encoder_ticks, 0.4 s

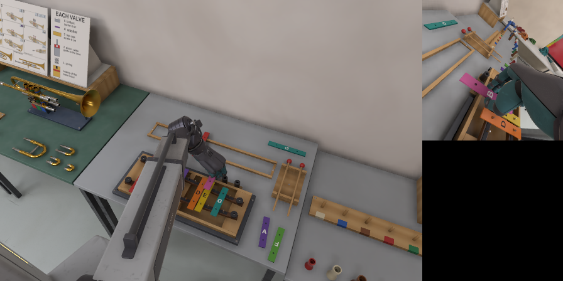R joints -36 75 91 -35 -88 113, 547 227 96, 1 0 -100, 32 -95 0, 18, tips 15 30 121, 24 63 123, 7 63 123, -8 29 64, -17 31 57. Torso joints 701. Base. Camera 85 -176 1000, 48 44 -76, 68 -73 1
1636,2905,91,1646,1046,3337,18,15,30,121,24,63,123,7,63,123,-8,29,64,-17,31,57,701,0,0,2048

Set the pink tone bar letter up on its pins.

1517,2884,53,1680,1003,3432,3,17,48,115,22,54,121,6,54,119,-8,29,63,-17,31,57,701,0,0,2048
